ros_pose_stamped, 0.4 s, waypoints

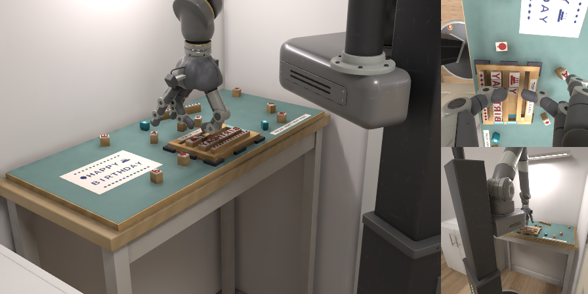R 432 211 928, 3 2 -100, 90 44 4, 24, tips 0 -25 158, 30 107 170, 0 22 161, -30 107 170. Base. Camera -675 661 1387, 84 -38 -39, -42 -91 -1
pose: {position: {x: 0.4318, y: 0.2109, z: 0.9280}, orientation: {x: 0.528, y: 0.849, z: 0.017, w: 0.010}}
gripper: {position: 0.0245}
thumb: {thumb_x: 0.0000, thumb_y: -0.0253, thumb_z: 0.1576}
index: {index_x: 0.0303, index_y: 0.1072, index_z: 0.1700}
middle: {middle_x: 0.0000, middle_y: 0.0225, middle_z: 0.1606}
ring: {ring_x: -0.0303, ring_y: 0.1066, ring_z: 0.1700}
base: {forward: 0.0000, left: 0.0000, turn_left: 0.000}

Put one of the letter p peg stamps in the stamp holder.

pose: {position: {x: 0.3326, y: 0.3364, z: 0.9330}, orientation: {x: 0.584, y: 0.811, z: 0.032, w: 0.022}}
gripper: {position: 0.0258}
thumb: {thumb_x: 0.0000, thumb_y: -0.0263, thumb_z: 0.1577}
index: {index_x: 0.0303, index_y: 0.1243, index_z: 0.1572}
middle: {middle_x: 0.0000, middle_y: 0.0230, middle_z: 0.1606}
ring: {ring_x: -0.0303, ring_y: 0.1248, ring_z: 0.1571}
